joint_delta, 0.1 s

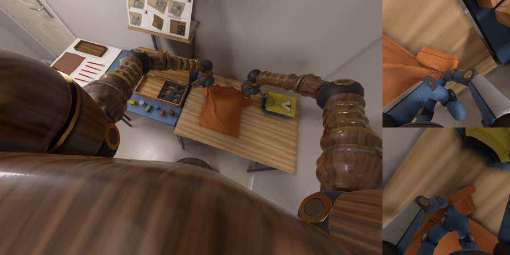R joints 23 76 -124 65 64 -53 -111, 841 -227 92, 30 -21 -93, -94 9 -32, 0, tips 0 -8 177, 140 0 161, -1 12 179, 26 0 113. L joints 27 68 -109 70 57 -55 -32, 822 131 90, 31 0 -95, 1 100 0, 1, tips 0 7 177, -26 0 114, -1 -13 179, -140 0 160. Torso joints 532. Base. Head 18 69. Camera 92 18 971, 34 11 -93, 31 -95 0

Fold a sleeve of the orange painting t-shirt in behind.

R507504495527487494522499t500506497i500500500m501491495r500500501 L515505486528491498519499t500495497i500500500m501508496r500500500 B510496500
